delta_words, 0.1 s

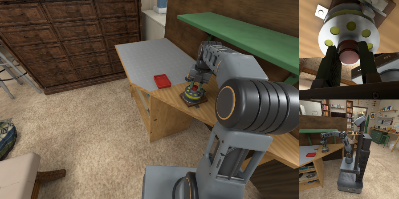R 243 401 475, 0 100 0, 86 0 -51, 28. Base. Camera 504, 0 73 69, 100 0 0

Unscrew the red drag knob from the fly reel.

R up 3 ccw 6 tipright 1 close 9
